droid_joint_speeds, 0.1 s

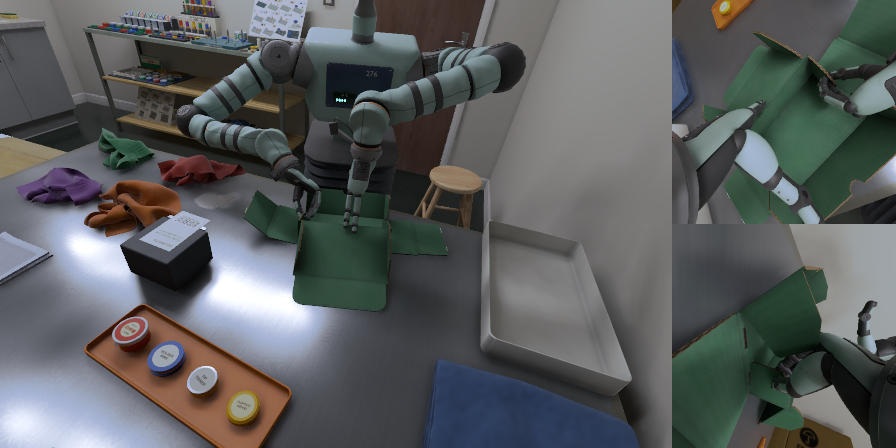R joints 40 57 -47 127 42 -47 -18, 486 -104 45, 78 3 -63, -3 100 0, 0, tips 9 31 104, 16 43 105, 3 42 106. L joints 110 38 -96 96 121 -82 97, 460 10 95, -53 4 -85, -84 7 53, 81, tips 13 31 89, 23 -127 72, 3 -137 73. Torso joints 191. Base. Camera 1133 -25 509, -80 -1 -59, -6 100 7

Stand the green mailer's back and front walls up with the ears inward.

[0.00, 0.00, 0.00, 0.00, 0.00, 0.00, 0.00, 0.98, 0.006, -0.018, 0.002, -0.001, 0.019, 0.002, 0.003, 0.017, 0.005, 0.00, 0.00, 0.00, 0.00, 0.00, 0.00, 0.00, 0.01, 0.000, 0.000, 0.000, -0.002, 0.042, 0.043, 0.000, 0.000, 0.000, 0.000, 0.000, 0.000, 0.00]
